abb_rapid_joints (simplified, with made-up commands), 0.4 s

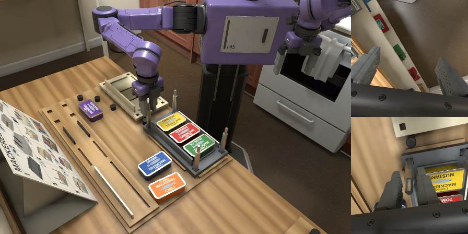R joints 116 95 67 128 -52 -115 34, 372 -375 108, 0 0 -100, -61 79 0, 28. L joints 142 40 69 123 100 100 -138, 346 96 258, 0 0 -100, 0 100 0, 94. Torso joints 749. Base. Camera 1132 -341 757, -74 6 -67, 4 100 4
T_ROB_R: MoveAbsJ [116.2,94.5,66.7,128.2,-51.9,-114.7,34.3], v10, fine, tool0;
T_ROB_R: g_MoveTo 27.6;
T_ROB_L: MoveAbsJ [142.3,39.6,68.6,122.9,99.9,99.7,-137.7], v10, fine, tool0;
T_ROB_L: g_MoveTo 94.0;
Set_torso [749.4];
Set_base [0.0,0.0,0.0];

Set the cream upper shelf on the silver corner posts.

T_ROB_R: MoveAbsJ [120.0,94.8,72.0,127.8,-40.1,-126.1,40.6], v100, fine, tool0;
Set_base [-0.1,0.0,0.0];
